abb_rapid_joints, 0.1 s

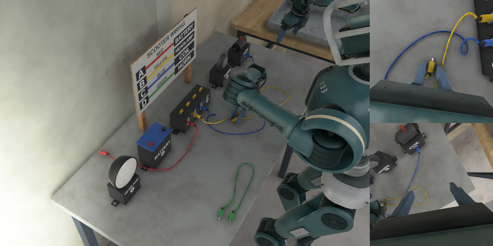R joints 132 88 -118 123 -91 94 -125, 370 -400 221, 20 -8 -98, -36 -93 0, 88. L joints 90 -13 -118 74 -92 85 -22, 416 -47 15, 14 38 -91, 94 -35 0, 26. Torso joints 426. Base. Camera 35 968 1133, 36 -58 -73, -85 -52 0
T_ROB_R: MoveAbsJ [131.9,87.9,-117.6,122.8,-91.3,94.2,-125.1], vmax, fine, tool0;
T_ROB_R: g_MoveTo 88.3;
T_ROB_L: MoveAbsJ [89.7,-13.4,-118.2,74.3,-91.8,84.9,-21.6], vmax, fine, tool0;
T_ROB_L: g_MoveTo 25.6;
Set_torso [425.8];
Set_base [0.0,0.0,0.0];

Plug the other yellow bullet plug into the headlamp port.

T_ROB_L: g_MoveTo 0.0;
